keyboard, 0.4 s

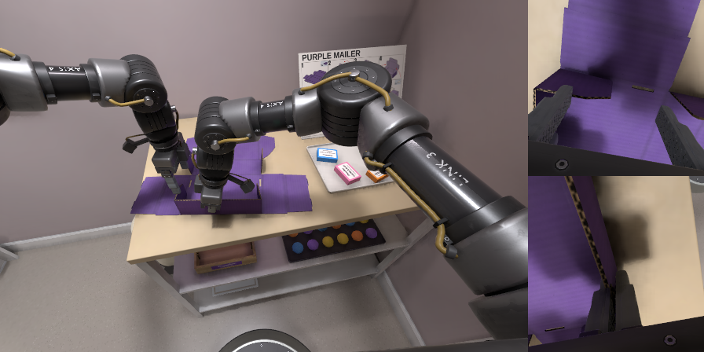R -145 530 352, -20 98 -1, 2 0 -100, 3. L -242 491 429, 1 100 -2, -1 2 100, 87. Base. Head -4 49. Camera 1409, 0 75 66, 100 0 0

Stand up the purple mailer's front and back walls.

R> w1 x3 L> r12
